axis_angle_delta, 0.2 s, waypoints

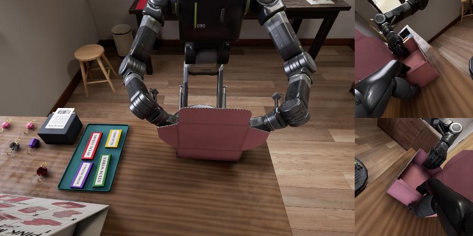R 530 -119 811, 1 4 -100, -1 100 4, 4, tips 15 36 124, 20 55 125, 5 55 125, -13 55 122, -27 54 109. L 527 108 813, 0 -21 -98, 1 98 -21, 4, tips 16 -40 121, 21 -58 124, 4 -59 124, -13 -59 122, -28 -62 109. Base. Camera 1008 -70 1454, -67 -8 -74, -7 100 -4

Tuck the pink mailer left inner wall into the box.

right position: -0.1 0.0 -0.5; rotation: -0.04 0.96 -0.27 0.3; gripper: 0.0; thumb: 0.2 2.1 -0.8; index: 0.0 -0.9 -0.3; middle: -0.1 -0.1 0.0; ring: 0.1 -0.2 -0.1; little: 0.0 -0.2 0.0
left position: 0.0 0.1 -1.8; rotation: 0.39 0.41 0.82 0.6; gripper: 0.0; thumb: 0.1 -1.7 -0.7; index: -0.1 1.3 -0.5; middle: 0.0 0.6 -0.3; ring: 0.1 0.7 -0.3; little: 0.1 0.3 -0.1
base: 0.0 0.0 0.0
